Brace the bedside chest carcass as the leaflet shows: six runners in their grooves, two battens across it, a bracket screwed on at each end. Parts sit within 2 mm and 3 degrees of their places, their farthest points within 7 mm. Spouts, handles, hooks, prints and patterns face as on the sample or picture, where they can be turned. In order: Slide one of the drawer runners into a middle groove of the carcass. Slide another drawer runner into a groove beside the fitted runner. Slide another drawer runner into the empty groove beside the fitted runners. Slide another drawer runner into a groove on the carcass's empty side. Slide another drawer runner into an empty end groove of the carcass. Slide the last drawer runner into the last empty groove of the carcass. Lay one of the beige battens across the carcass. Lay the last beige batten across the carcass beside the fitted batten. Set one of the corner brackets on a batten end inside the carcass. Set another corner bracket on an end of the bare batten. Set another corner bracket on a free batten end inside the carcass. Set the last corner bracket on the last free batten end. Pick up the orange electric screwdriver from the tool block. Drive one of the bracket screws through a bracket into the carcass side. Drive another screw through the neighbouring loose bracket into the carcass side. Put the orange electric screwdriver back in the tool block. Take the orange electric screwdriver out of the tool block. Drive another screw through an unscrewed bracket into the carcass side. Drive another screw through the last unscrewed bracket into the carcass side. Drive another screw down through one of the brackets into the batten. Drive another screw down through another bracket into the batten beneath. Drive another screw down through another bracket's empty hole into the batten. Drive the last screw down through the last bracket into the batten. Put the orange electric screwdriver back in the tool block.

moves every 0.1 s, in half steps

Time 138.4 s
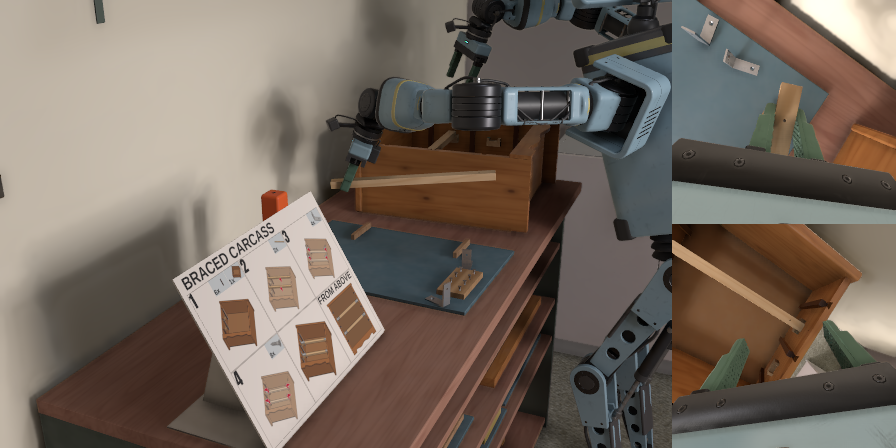C521 R583614814467594510466478591090e675567830 L502652706464593505507497600021e567592642

L515384505497438490500
L528402515495436494500e492452543
L550430535496436496500e491454553
L569454552496436498500e490462561
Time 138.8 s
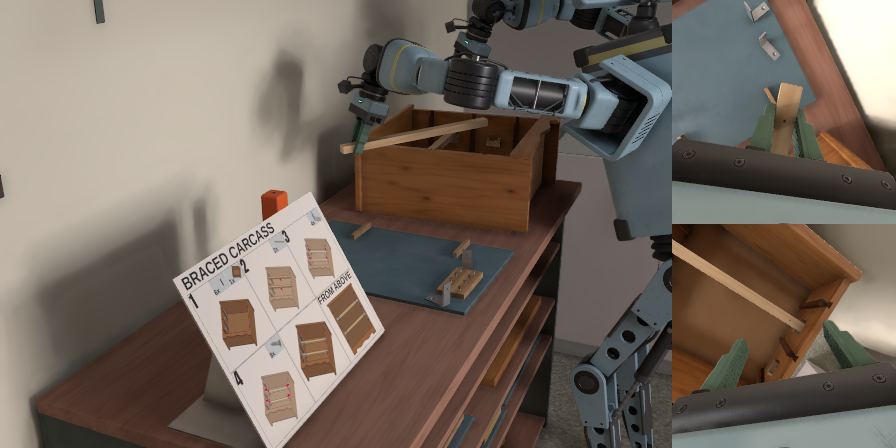C521 R583614814467594510466478591090e675567830 L510633711470594487459500591021e565582651

L587478568494438501500e489468571
L598494577494438503500e490472583
L600500579492438505500
L596500575493440507500
